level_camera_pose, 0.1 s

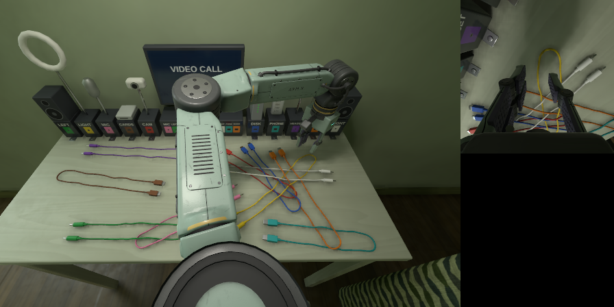R 270 501 468, -1 100 0, 62 0 -78, 35. Base. Head 0 50. Camera 573, 0 76 65, 100 0 0
R568625367499600500562500422035 B500500500 E500500

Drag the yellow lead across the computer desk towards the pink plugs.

R565631365499600500562500421014
